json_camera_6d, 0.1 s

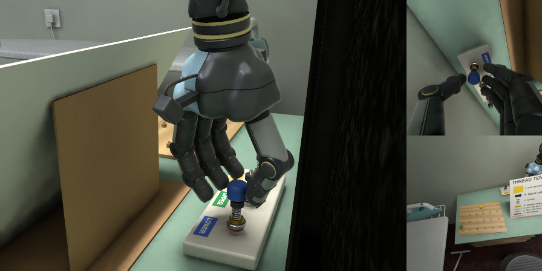R 42 57 494, 12 88 47, -71 -25 66, 34, tips 0 -29 176, 30 27 178, 0 28 178, -30 27 178. Camera 1077, 2 -94 -34
{"arm": {"position": [0.042, 0.057, 0.494], "rotation": [-0.692, 0.411, -0.594, -0.712, -0.250, 0.656], "gripper": 0.034, "thumb": [0.000, -0.029, 0.176], "index": [0.030, 0.027, 0.178], "middle": [0.000, 0.028, 0.178], "ring": [-0.030, 0.027, 0.178]}}

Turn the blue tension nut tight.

{"arm": {"position": [0.042, 0.057, 0.492], "rotation": [-0.698, 0.409, -0.588, -0.706, -0.252, 0.662], "gripper": 0.032, "thumb": [0.000, -0.028, 0.176], "index": [0.030, 0.027, 0.178], "middle": [0.000, 0.027, 0.178], "ring": [-0.030, 0.026, 0.178]}}
